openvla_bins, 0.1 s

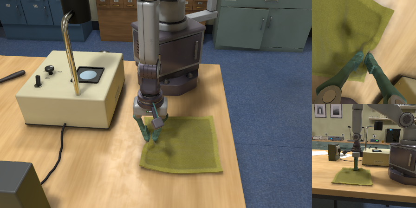R -14 88 786, 0 79 61, -100 -2 3, 4. Camera 578, 0 -79 -61

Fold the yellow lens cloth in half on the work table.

135 119 122 126 128 128 14
